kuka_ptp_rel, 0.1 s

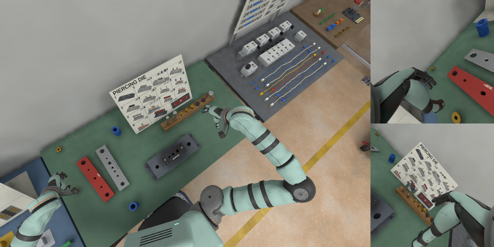R joints 65 144 -44 118 146 -64 23, 377 -440 1123, 0 0 -100, 100 0 0, 81, tips 13 -10 103, 20 89 104, 5 90 105. L joints 83 78 -56 115 95 -92 88, 549 238 981, -2 -1 -100, -100 -1 2, 36, tips 13 -17 104, 20 -64 105, 5 -65 105. Torso joints 175. Base. Camera 241 -117 1844, 24 -28 -93, -60 -79 8

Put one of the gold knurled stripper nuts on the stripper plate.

L: PTP_REL {A1 0.38, A2 -3.08, A3 -0.08, A4 -5.77, A5 -0.95, A6 0.85, A7 -3.54}
L: GRIP(35.0)
